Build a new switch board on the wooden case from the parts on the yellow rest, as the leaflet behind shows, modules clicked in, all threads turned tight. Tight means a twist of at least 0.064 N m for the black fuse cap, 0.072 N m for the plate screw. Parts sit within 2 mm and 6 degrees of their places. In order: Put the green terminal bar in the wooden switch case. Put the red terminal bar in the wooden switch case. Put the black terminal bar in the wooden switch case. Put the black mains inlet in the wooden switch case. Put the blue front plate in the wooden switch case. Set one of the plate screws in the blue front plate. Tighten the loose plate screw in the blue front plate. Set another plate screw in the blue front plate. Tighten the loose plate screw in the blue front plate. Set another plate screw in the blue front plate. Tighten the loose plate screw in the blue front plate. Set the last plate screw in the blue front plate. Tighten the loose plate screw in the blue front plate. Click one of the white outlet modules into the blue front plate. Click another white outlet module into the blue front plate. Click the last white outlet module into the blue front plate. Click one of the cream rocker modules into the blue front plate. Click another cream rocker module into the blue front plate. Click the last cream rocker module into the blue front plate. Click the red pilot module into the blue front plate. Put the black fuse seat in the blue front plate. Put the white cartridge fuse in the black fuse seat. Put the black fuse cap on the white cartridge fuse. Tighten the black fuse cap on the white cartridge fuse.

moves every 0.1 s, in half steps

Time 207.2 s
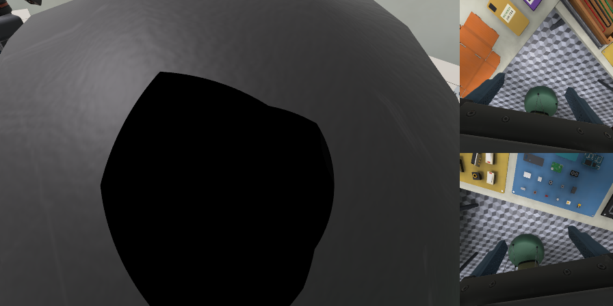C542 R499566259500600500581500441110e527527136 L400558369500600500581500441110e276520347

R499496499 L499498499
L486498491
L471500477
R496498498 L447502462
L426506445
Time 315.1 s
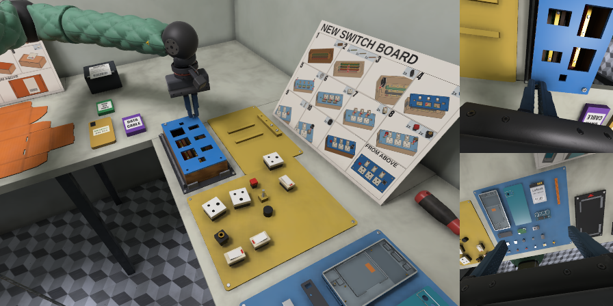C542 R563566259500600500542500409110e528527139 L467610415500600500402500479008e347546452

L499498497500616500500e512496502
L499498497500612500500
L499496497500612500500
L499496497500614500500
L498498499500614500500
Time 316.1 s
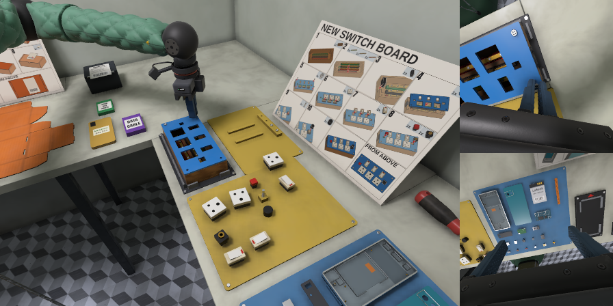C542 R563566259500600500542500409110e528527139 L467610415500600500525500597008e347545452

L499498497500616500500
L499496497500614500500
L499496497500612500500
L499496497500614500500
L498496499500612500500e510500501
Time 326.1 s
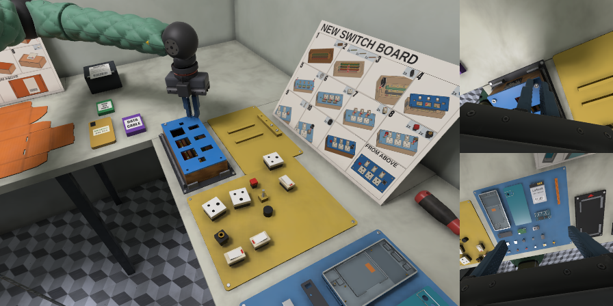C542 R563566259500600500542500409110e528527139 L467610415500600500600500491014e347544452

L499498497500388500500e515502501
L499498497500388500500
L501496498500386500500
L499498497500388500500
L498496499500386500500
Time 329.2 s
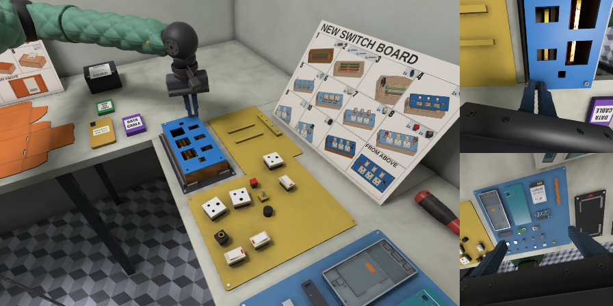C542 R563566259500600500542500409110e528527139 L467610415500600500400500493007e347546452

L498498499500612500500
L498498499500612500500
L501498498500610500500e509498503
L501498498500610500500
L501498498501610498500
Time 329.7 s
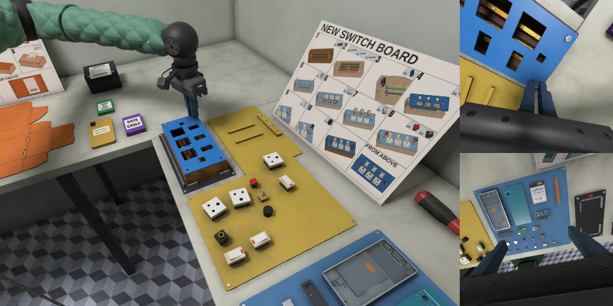C542 R563566259500600500542500409110e528528139 L467610415500600500432500573007e347545452

L498498499501614498500
L498498499500614500500
L498498499500612500500e510500501
L499498497500612500500
L499498497500612500500
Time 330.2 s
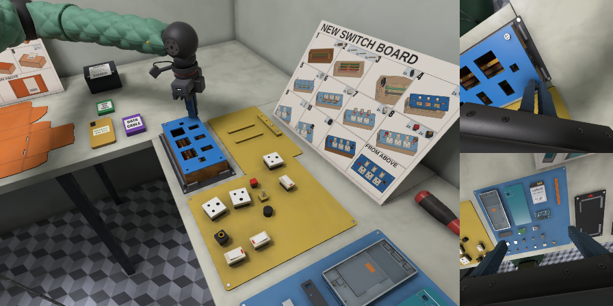C542 R563566259500600500542500409110e528527139 L467610415500600500536500593007e347545452

L499498497500612500500
L499498497500612500500e512496502
L499498497500612500500
L499498497500612500500
L499498497500612500500
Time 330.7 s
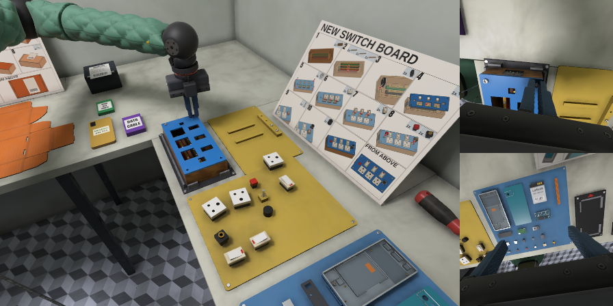C542 R563566259500600500542500409110e528528139 L467610415500600500598500519007e347544452

L499498497500614500500
L499498497500612500500e515498501
L499498497500614500500
L499498497500614500500
L499498497500612500500
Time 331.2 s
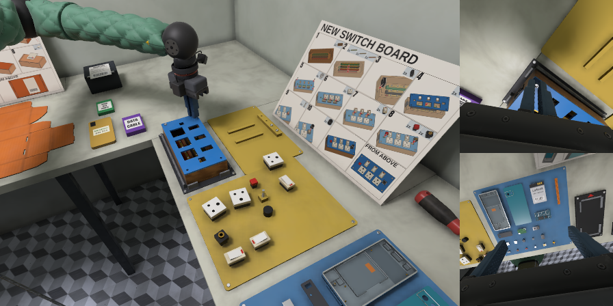C542 R563566259500600500542500409110e528527139 L467610415500600500569500427007e347543452

L499498497500614500500
L499498497500612500500
L499498497500606500500e512496502
L498498499500568500500
L498498499500528500500
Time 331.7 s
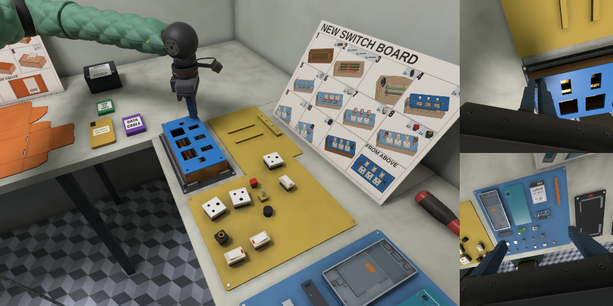C542 R563566259500600500542500409110e528527139 L467610415500600500497500400007e347543453

hold
hold
L498498499500500500510
L498498499500500500506
hold
hold
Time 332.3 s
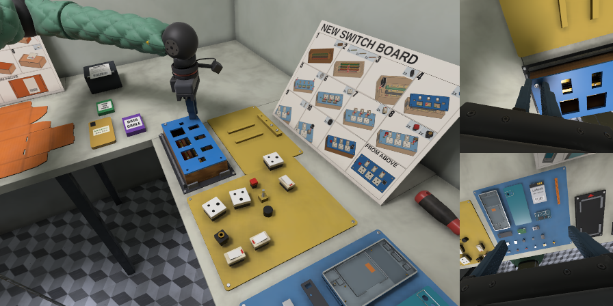C542 R563566259500600500542500409110e528527139 L467610415500600500495500400017e347543453

L499496497
hold
L499496497500492500500
L499496497500456500500
L499498497500416500500
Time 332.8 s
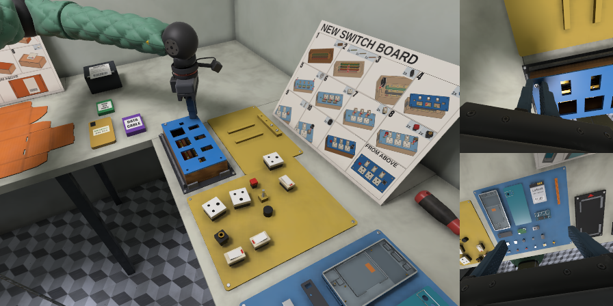C542 R563566259500600500542500409110e528527139 L467610415500600500501500400013e347543453

L499498497500394500500
L498498499500390500500
L498496499500386500500e513504500
L499496497500388500500
L499496497500386500500
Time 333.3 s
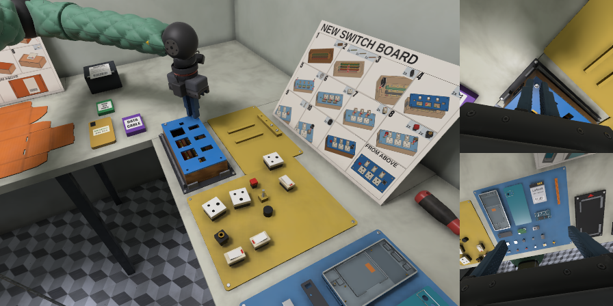C542 R563566259500600500542500409110e528527139 L467610415500600500587500450013e347544452

L499498497500386500500
L498498499500388500500e513506500
L498498499500386500500
L499496497500390500500
L499496497500388500500e510504501
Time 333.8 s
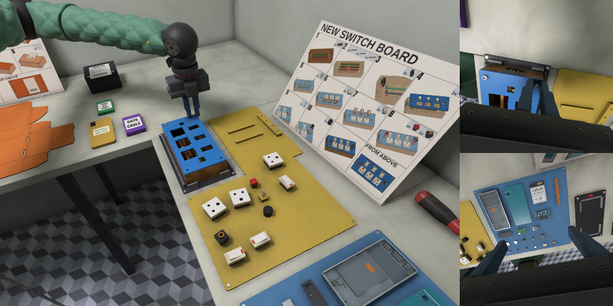C542 R563566259500600500542500409110e528527139 L467610415500600500588500547013e347545452

L499496497500386500500
L500496500502386501500
L499498497502388501500
L499498497500388500500e513506500
L499498497501386498500
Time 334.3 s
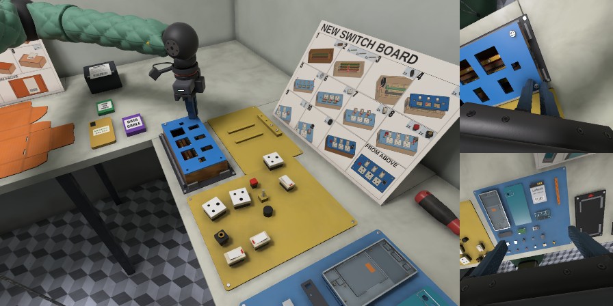C542 R563566259500600500542500409110e528528139 L467610415500600500507500600013e347545452

L498496499501388498500
L498496499500388500500
L498496499500388500500e515500501
L499498497500388500500
L499496497500388500500
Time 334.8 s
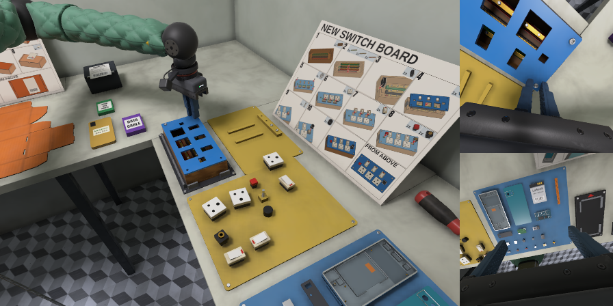C542 R563566259500600500542500409110e528527139 L467610415500600500420500559013e347545452

L499498497500386500500
L499496497500388500500
L499498497500388500500
L499496497500388500500e510504501
L498498499500390500500
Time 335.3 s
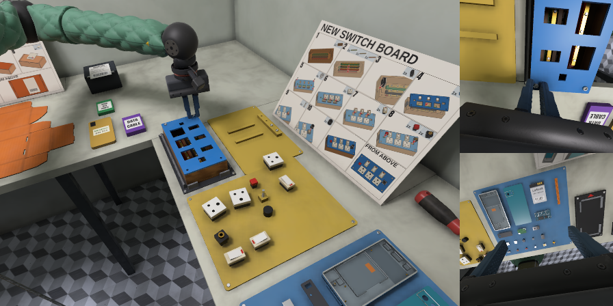C542 R563566259500600500542500409110e528527139 L467610415500600500404500472013e347546452

L500496500500422500500
L501498498500462500486
L499496497
hold
hold
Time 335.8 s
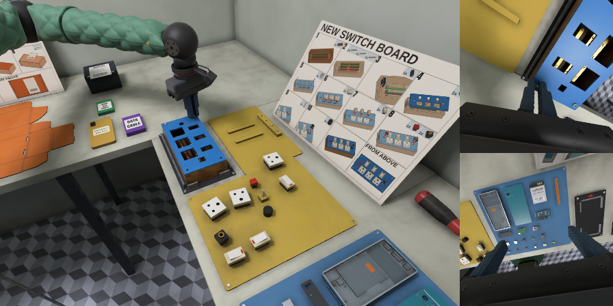C542 R563566259500600500542500409110e528528139 L467610415500600500426500433008e346547452

L499496497500502500500
L499496497500532500500
L499496497500576500500
L499496497500604500500
L499496497500612500500e512496502
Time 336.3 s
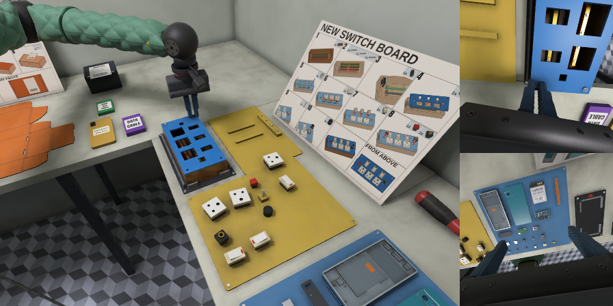C542 R563566259500600500542500409110e528527139 L467610415500600500402500481008e347547452

L499496497500614500500
L499496497500612500500
L499496497500610500500
L499496497500614500500
L499496497500614500500e512496502
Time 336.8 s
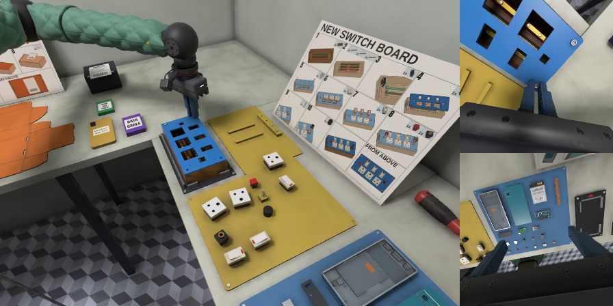C542 R563566259500600500542500409110e528527139 L467610415500600500424500565008e347546452

L499496497500612500500
L499496497500610500500
L498496499500610500500
L498496499500612500500
L498496499500612500500
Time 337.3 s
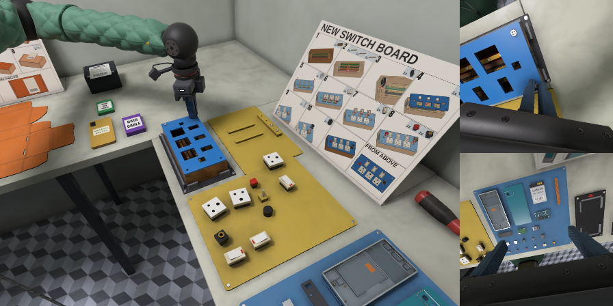C542 R563566259500600500542500409110e528527139 L467610415500600500524500597008e347545452

L499496497500612500500e512496502
L499496497500614500500
L499496497500610500500
L499496497500614500500
L499496497500612500500
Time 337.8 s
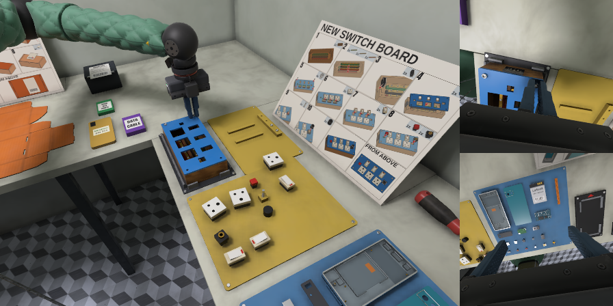C542 R563566259500600500542500409110e528528139 L467610415500600500595500531008e347544452

L499496497500614500500
L499496497500612500500e515498501
L499496497500612500500
L499496497500612500500
L499496497500612500500
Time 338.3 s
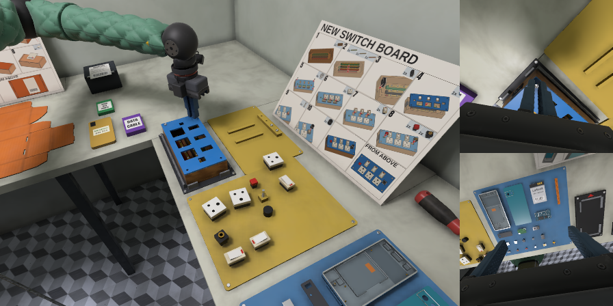C542 R563566259500600500542500409110e528527139 L467610415500600500583500444008e347544452

L499496497500610500500
L498496499500610500500e515496501
L498496499500614500500
L498496499500594500500
L499496497502550501500
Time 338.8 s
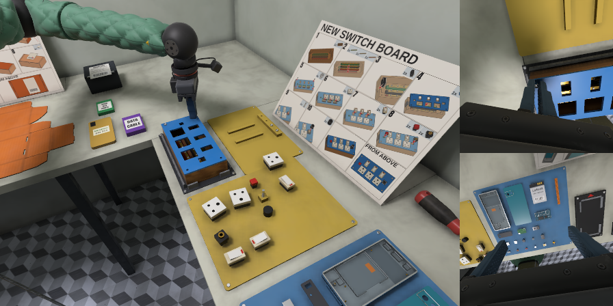C542 R563566259500600500542500409110e528527139 L467610415500600500497500400008e347543452

hold
L499496497500502500500
hold
hold
L499496497500500500510
L499496497500500500506
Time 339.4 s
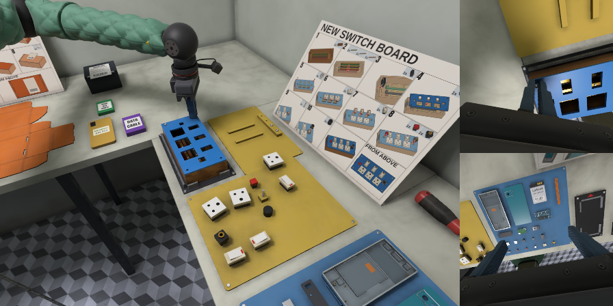C542 R563566259500600500542500409110e528527139 L467610415500600500495500400013e347543452

hold
hold
hold
hold
L498498499500480500500
L498498499500438500500
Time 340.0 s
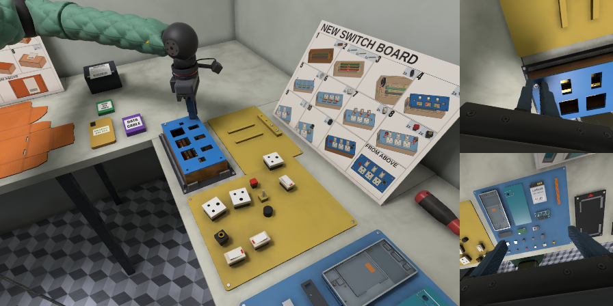C542 R563566259500600500542500409110e528527139 L467610415500600500500500400014e347543452

L498496499500402500500
L501496498500390500500e512500502
L499496497500386500500
L499496497500388500500
L499498497500388500500
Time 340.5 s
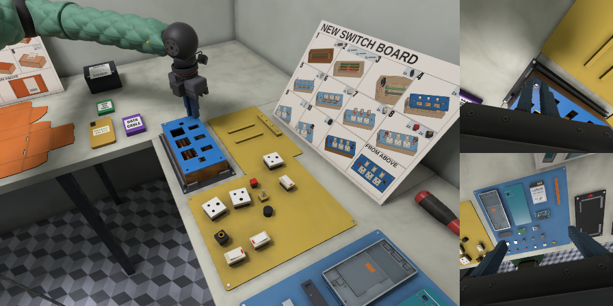C542 R563566259500600500542500409110e528527139 L467610415500600500581500441014e347543452

L500498500500388500500
L498496499500388500500
L499496497500386500500e510504501
L499496497500388500500
L499496497500388500500
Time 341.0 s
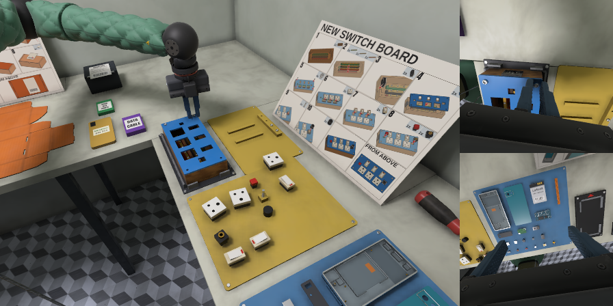C542 R563566259500600500542500409110e528528139 L467610415500600500593500538014e347544452

L498498499502390501500
L498498499502388501500e515502501
L499498497500388500500
L499496497501388498500
L499498497501386498500
